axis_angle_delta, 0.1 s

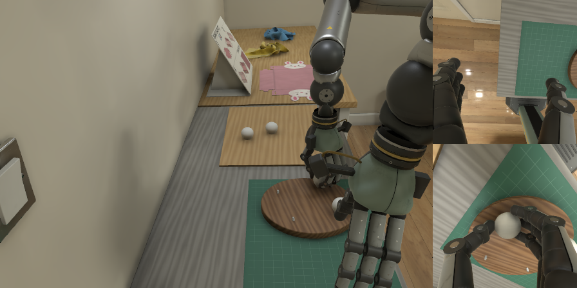R 461 -114 48, 1 1 -100, -71 70 0, 36, tips 0 -23 144, 23 17 145, 0 30 147, -23 21 145. L 485 346 221, 26 -1 -97, 0 -100 1, 126, tips 0 76 145, 23 -74 147, 0 -74 147, -23 -74 147. Base. Camera 599 802 617, 12 -88 -45, -99 -10 -7

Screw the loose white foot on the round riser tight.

right position: -0.1 -0.1 -0.1; rotation: 0.02 0.02 -1.00 29.0; gripper: 2.1; thumb: 0.0 1.0 -0.3; index: 0.0 0.0 0.0; middle: 0.0 -1.7 -0.4; ring: 0.0 -0.4 -0.1
left position: 0.0 0.0 0.0; rotation: 0.99 -0.12 0.02 0.1
base: 0.0 0.0 0.0
